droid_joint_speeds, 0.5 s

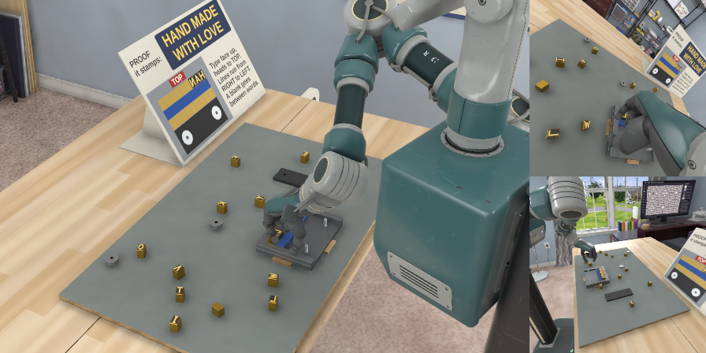R joints 104 13 -118 138 -131 86 -51, 353 40 79, 1 -2 -100, 100 5 1, 17, tips 15 25 124, 15 69 125, 6 44 74, -10 40 66, -21 39 60. Torso joints 751. Camera -283 707 885, 59 -57 -58, -70 -72 0

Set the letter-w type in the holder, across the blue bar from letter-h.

[0.03, 0.04, -0.12, -0.02, -0.36, -0.62, -0.69, 0.82, 0.000, 0.000, 0.000, 0.000, 0.000, 0.000, 0.000, 0.000, 0.000, 0.000, 0.000, 0.000, 0.000, 0.000, 0.000, 0.001]
